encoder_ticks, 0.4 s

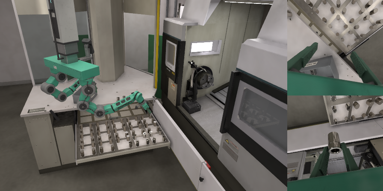R joints 35 -24 65 71 33 -96 23, 468 -548 430, 48 -26 -84, 47 88 0, 35. L joints -2 -55 82 91 124 150 -150, 344 203 453, 8 -9 -99, -100 4 -9, 104. Torso joints 484. Base. Camera -969 -1646 1497, 69 57 -44, 64 -77 0
2449,1778,2790,2860,2422,954,2305,35,2029,1427,2979,3088,3458,3755,338,104,484,0,0,2048

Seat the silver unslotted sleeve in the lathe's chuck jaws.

2448,1780,2791,2858,2422,954,2305,0,2028,1430,2980,3085,3457,3756,338,104,484,64,-83,2084
